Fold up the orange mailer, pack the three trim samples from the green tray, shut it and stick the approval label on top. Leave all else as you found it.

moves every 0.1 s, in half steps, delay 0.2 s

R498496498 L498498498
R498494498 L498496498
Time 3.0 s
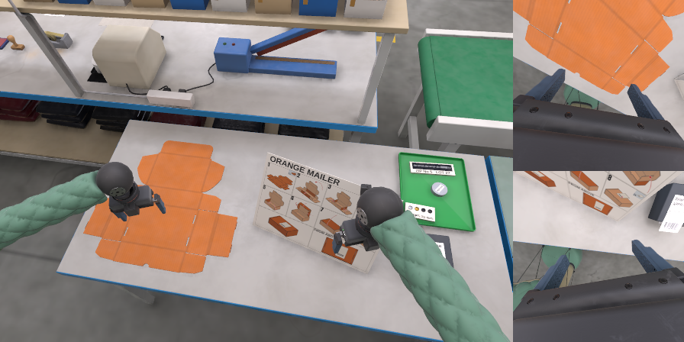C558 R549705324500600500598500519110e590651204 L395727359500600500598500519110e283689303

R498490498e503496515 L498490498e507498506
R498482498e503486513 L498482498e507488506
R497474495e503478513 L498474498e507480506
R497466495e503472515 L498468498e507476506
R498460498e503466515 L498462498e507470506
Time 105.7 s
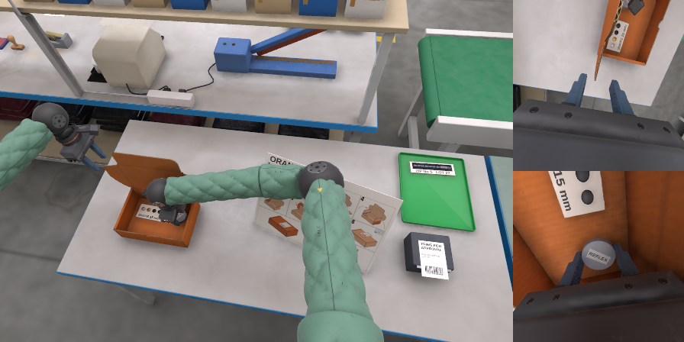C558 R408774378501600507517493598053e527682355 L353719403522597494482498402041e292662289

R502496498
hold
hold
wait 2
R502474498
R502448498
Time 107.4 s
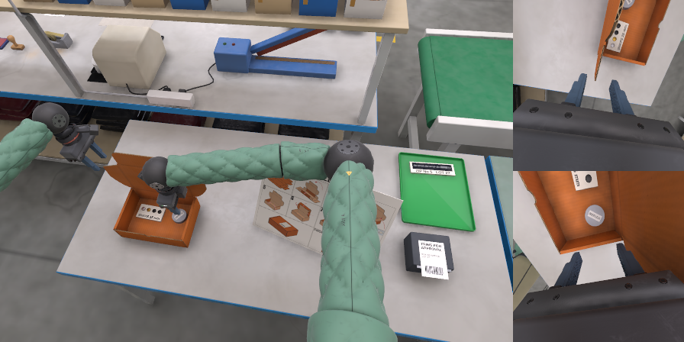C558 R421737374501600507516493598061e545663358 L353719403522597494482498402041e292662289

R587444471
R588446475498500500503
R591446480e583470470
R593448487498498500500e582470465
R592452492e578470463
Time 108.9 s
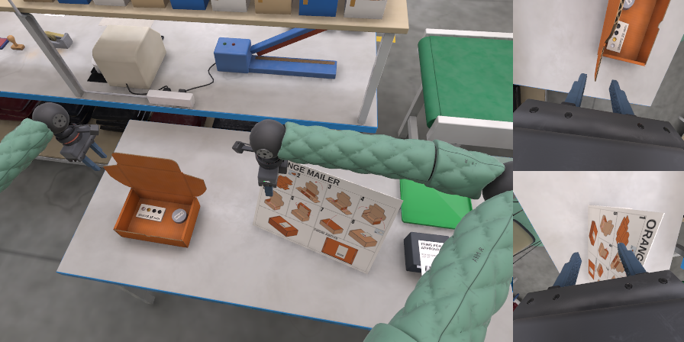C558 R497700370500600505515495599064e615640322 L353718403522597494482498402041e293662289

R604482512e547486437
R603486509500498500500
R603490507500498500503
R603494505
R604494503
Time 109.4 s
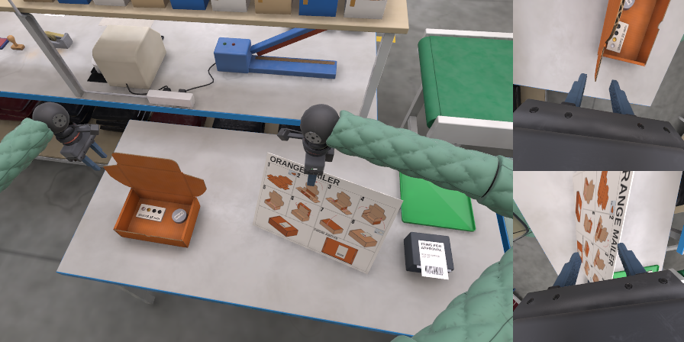C558 R526695374500600503515497599064e631636301 L353718404522597494482498402041e293662289

R606498502
R604498501498500498500
R604498503
R604498503
R606498504500500500500
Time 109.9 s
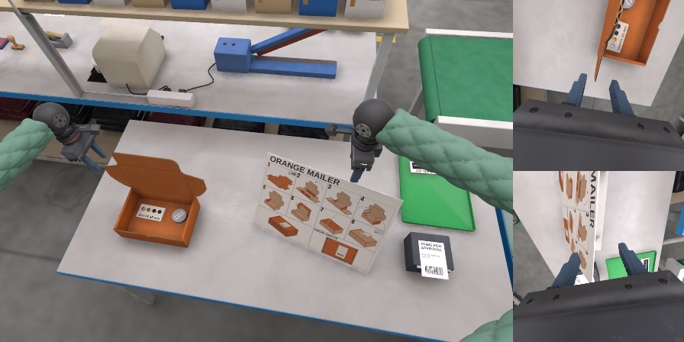C558 R555695376500600503514497599067e642636281 L353718403521597494482498402041e293662289

R604498503
R604500503
R603500507500498500500
R596506512
R593514517500500498503
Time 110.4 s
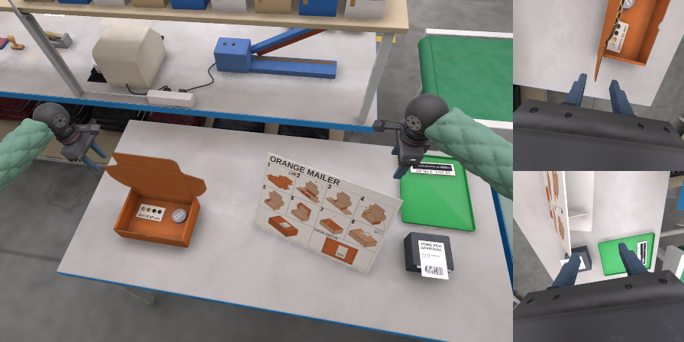C558 R585695377500600502514498599067e647634265 L353718403521597494482498402041e293662289

R584520526500500498500
R583524531
R575532538
R570536543
R566544552498500498500e484512562
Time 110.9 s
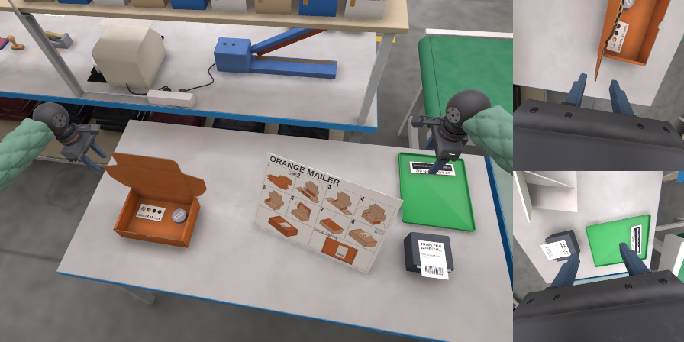C558 R610701384499600502513498599070e648634262 L353718404521597494482498402041e293662289

R561550557e480512571
R557554562500498500500e476514579
R555554564
R553552563
R555556564
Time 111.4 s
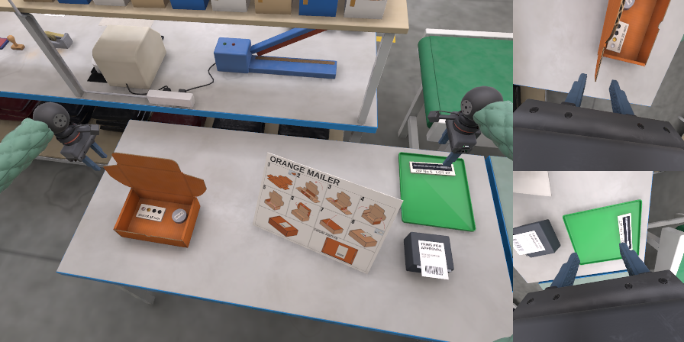C558 R630716401499600500512500599070e643637278 L353719404521597494482498402041e293662289

R554556562500500498500
R548558558
R537568545
R524580530
R511590515
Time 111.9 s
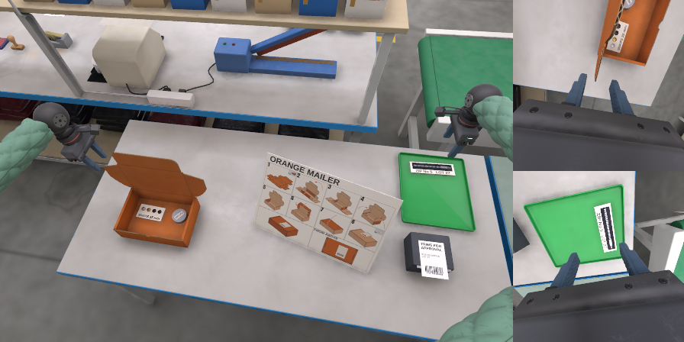C558 R644731417499600500512500599070e635643294 L353718404521597494482498402041e293662289

R501596504e457548554
R497584497e461544553
R497564497
R497532497
R497506497
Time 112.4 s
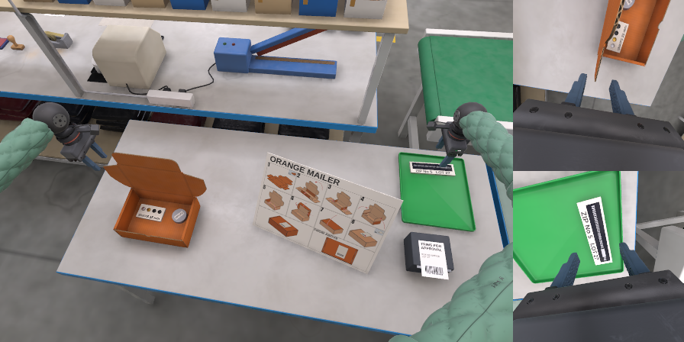C558 R648756422499600500512500599070e627653305 L353718403521597494482498402041e292662288

hold
hold
hold
hold
R497496497
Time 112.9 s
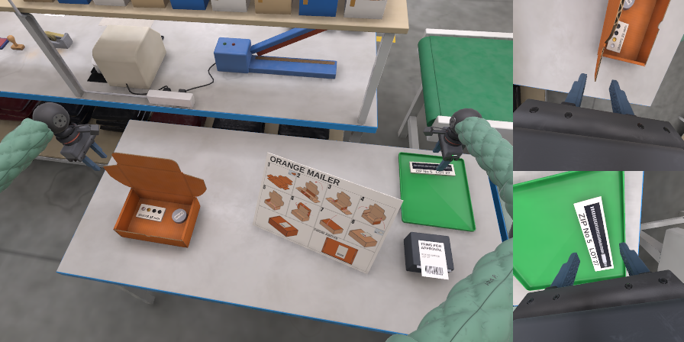C558 R648761422500600500512500599070e626655306 L353718403521597494482498402041e292662288

R495494497
hold
hold
hold
R499514494
R502536492
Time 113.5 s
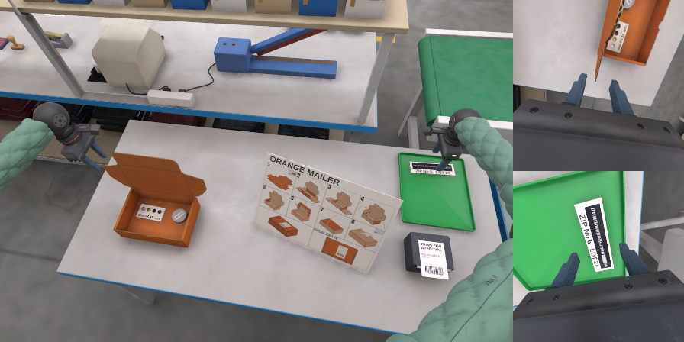C558 R647761422500600500512500599070e626655305 L353718403521597494482498402041e292662289

R501546494
R498544498
R497536497
R498522498500500498473
R498510498
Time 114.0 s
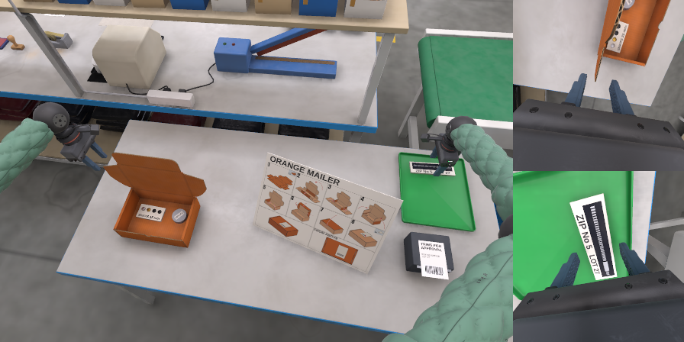C558 R648770421500600500512500599070e624660308 L353718404521597494482498402041e292662289

R497502497500500500500
hold
hold
R498496498500500500494
hold
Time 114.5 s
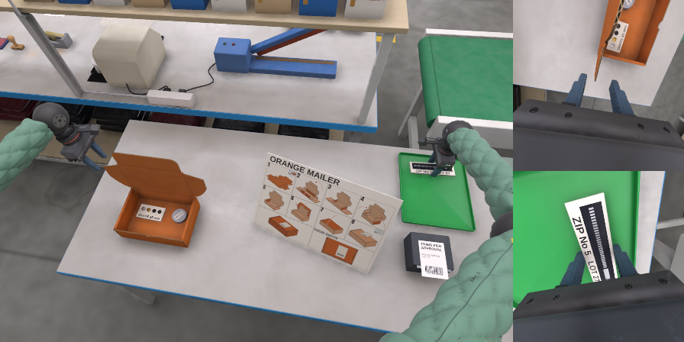C558 R648774421500600500512500599049e622662309 L353718403521597494482498402041e292662289

hold
R498470498
R498438498e500478508
R498408498
R497392495
R492388490
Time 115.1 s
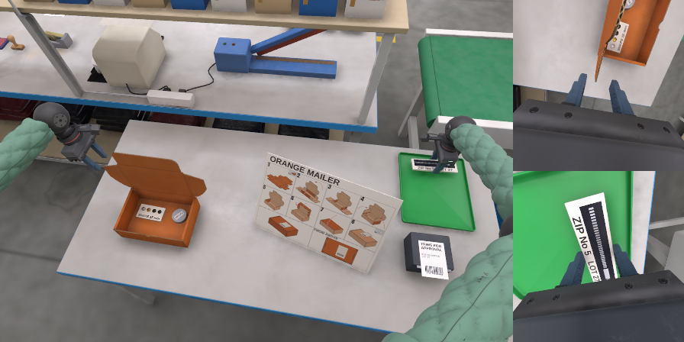C558 R648766421500600500512500599049e624659307 L353718404521597494482498402041e292662289

R487394485498502502500
R481402477e514466483
R471412467
R461418456
R453422446
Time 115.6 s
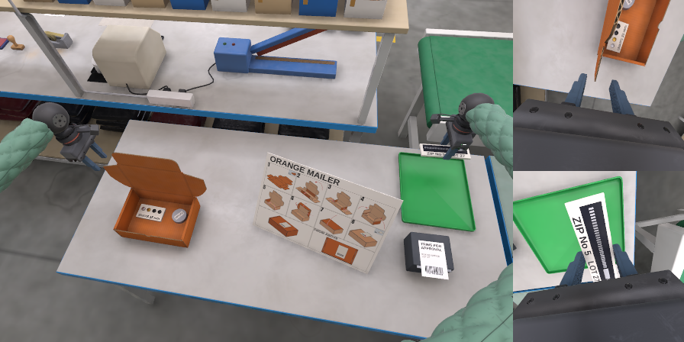C558 R645739417500600499513501599049e633646297 L353718403521597494482498402041e292662289

R446424438
R441428433
R441432433
R440432433
R439434435
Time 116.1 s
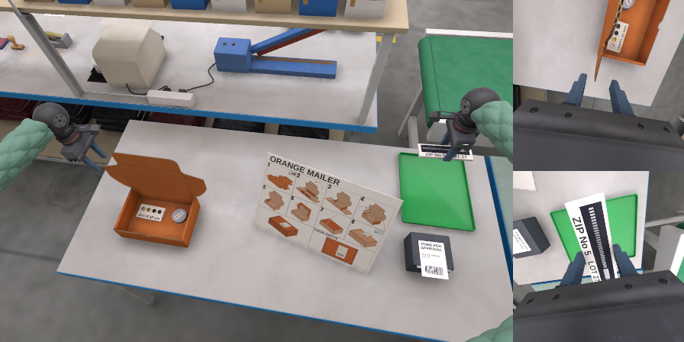C558 R631719402500600500513500599049e642638279 L353718403521597494482498402041e292662289

R438436439498502502500
R431442443
R426450448
R422456457
R416462464
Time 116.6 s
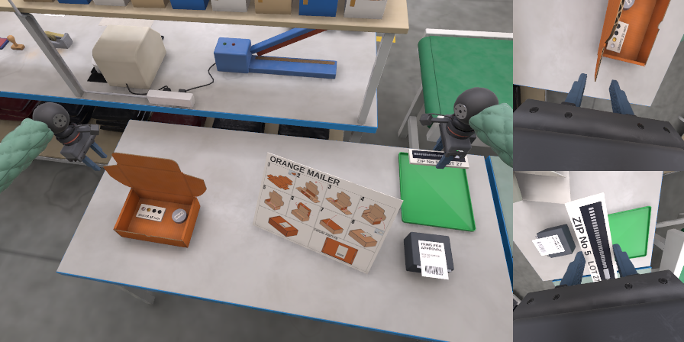C558 R614702386500600499514501599049e647634264 L353718403521597494482498402041e293662289

R409470469
R403478476
R395484482
R394490486
R392494489500502500500e481502565 Le511504513
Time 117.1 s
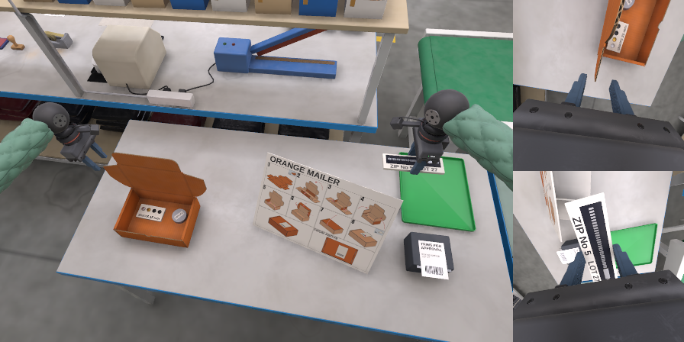C558 R588694377500600499514501599049e647634265 L353718404521597494482498402041e293662289

R391496493
R387494493
R391496491498500502500
R391494491
R391494491
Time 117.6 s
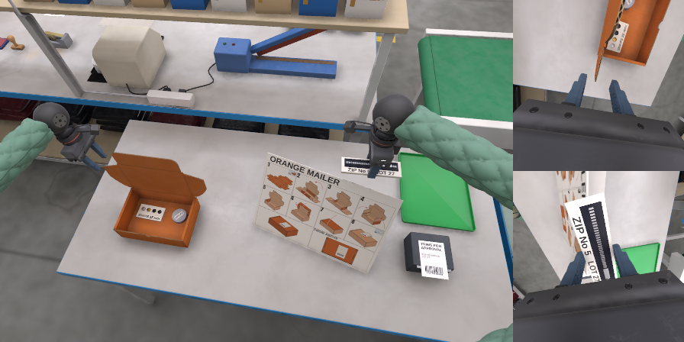C558 R561694375500600499515501599049e643635277 L353719404521597494482498402041e293662289

R393496492e460502583
R393498492
R394498490
R392504488
R396508486500502500500e441508585
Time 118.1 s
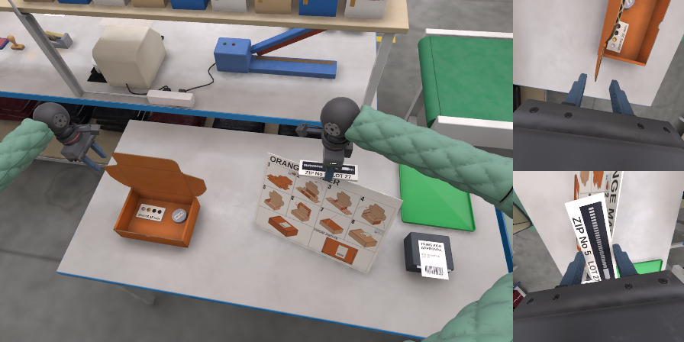C558 R528694373500600498515502599049e631636301 L353718404521597494482498402041e293662289

R395510484
R395514484
R396520480
R398522481e429520576
R400526479500500502500e421518574
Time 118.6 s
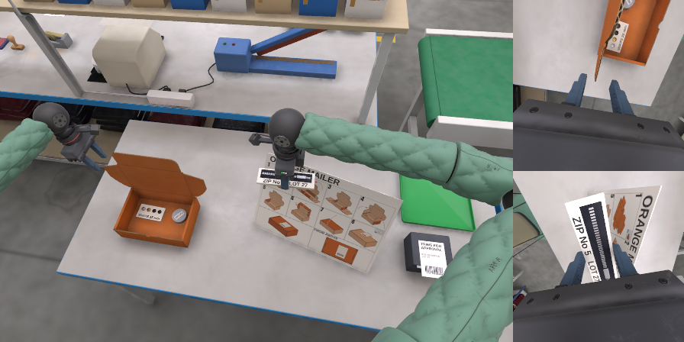C558 R502698370500600498516502599049e619638318 L353718404521597494482498402041e293662289

R399530477e422522570
R399532477e412526570
R402532480500502500500e411528566
R400532479e408528563
R402532482
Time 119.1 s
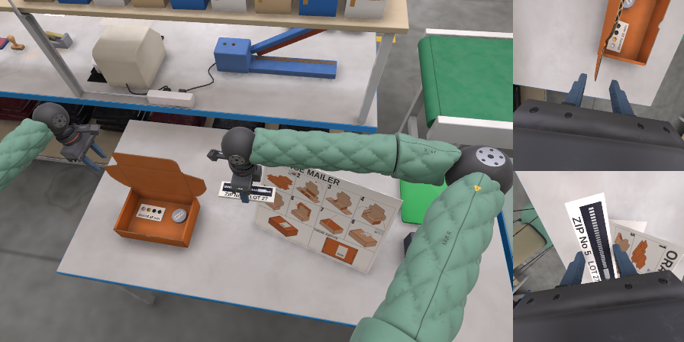C558 R474707365500600497516503599049e599643336 L353719403522597494482498402041e293662289

R399536483
R401538485
R402536490
R403538492e399530538
R403540492e396530534
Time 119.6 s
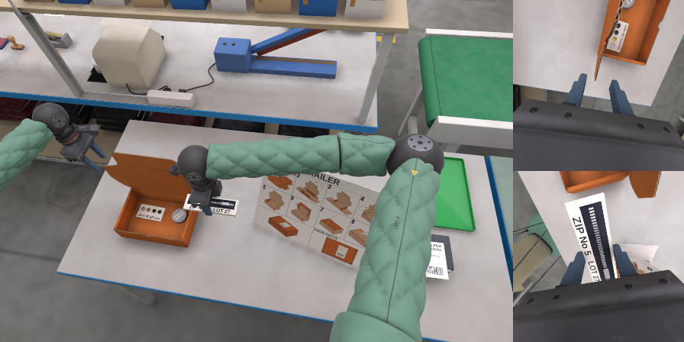C558 R447717361500600497517503599049e574651350 L353719403522597494482498402041e292662289

R405540495e402534527
R405540495500502502500e399536522
R404540497
R404540497
R404540497
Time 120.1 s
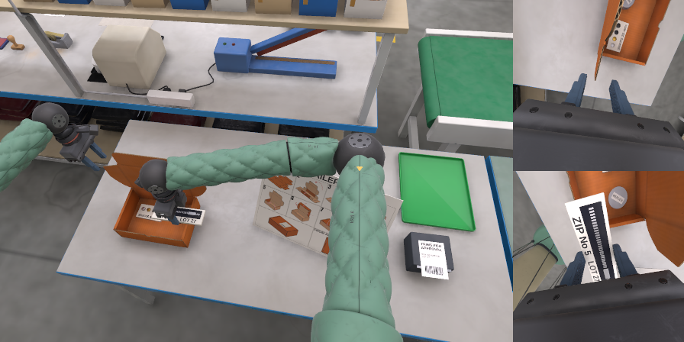C558 R419729359500600496518504598049e547659359 L352719403522597494482498402041e292662289

R408542497
R427550506e414532499
R451560517e438532494
R480558526
R502550527
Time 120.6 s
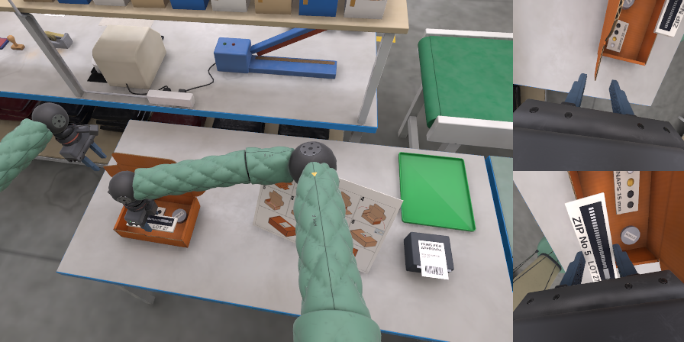C558 R395743360500600496518504598049e522667360 L352719403522597494482498402041e293662289

R509530516
hold
hold
hold
hold
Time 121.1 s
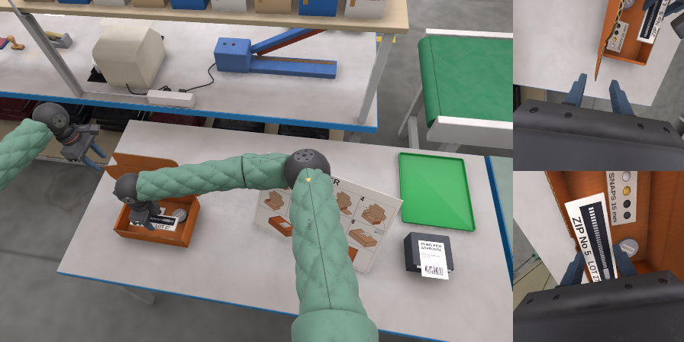C558 R394752365499600496518504598049e518673359 L353719403522597494482498402041e293662289

hold
R504496499
R506498499
R506498499
hold
hold
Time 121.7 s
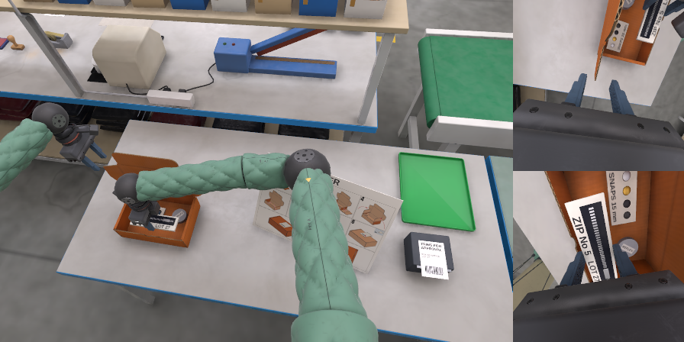C558 R394752365500600496518504598049e519673359 L353719403522597494482498402041e293662289

R500526500
R500558502
R502574500e483542486
R502568500e480536487
R502556500e482532488
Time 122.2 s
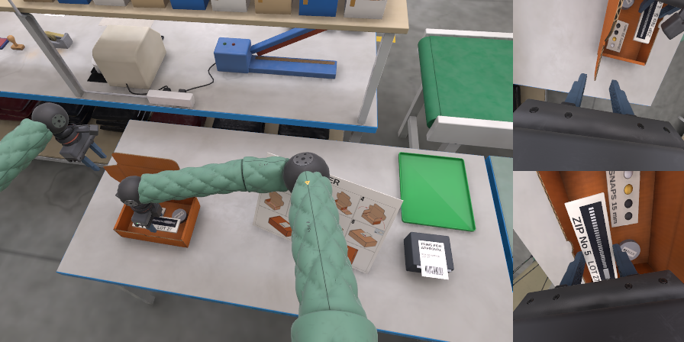C558 R394759365500600496518504598049e518677357 L352719403522597494482498402041e293662289

R502540498e482528490
R502524498
R501512496500502500510
R502506498500502500508
R502500498
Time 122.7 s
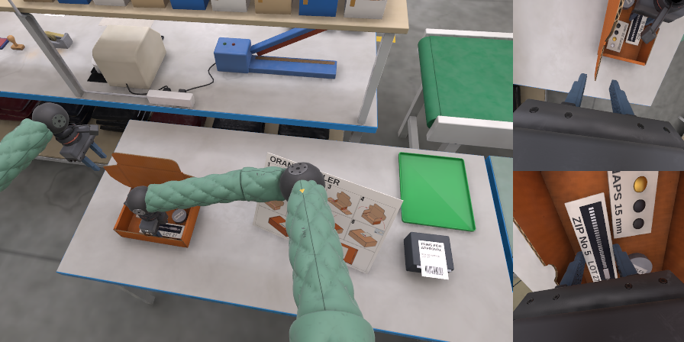C558 R394773365500600496518504598049e516683355 L353719403522597494482498402041e292662289

hold
hold
hold
R502474498
R502448498
R502422498
